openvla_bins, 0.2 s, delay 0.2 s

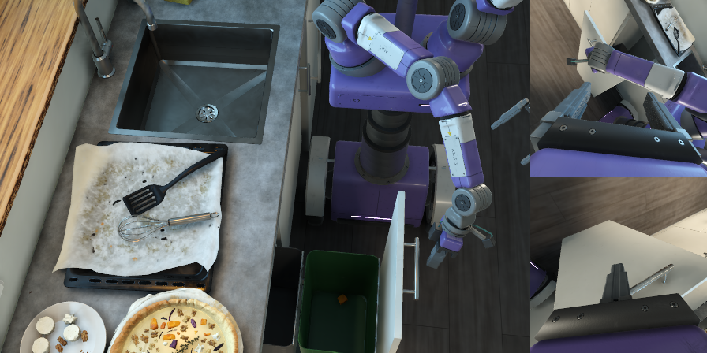R 433 220 1628, -24 75 62, -21 58 -79, 0. L 564 -79 1447, -65 57 50, -61 -79 10, 94. Camera 2164, -7 -50 -86

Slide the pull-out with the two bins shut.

124 128 128 128 128 128 1 128 128 128 128 128 128 255
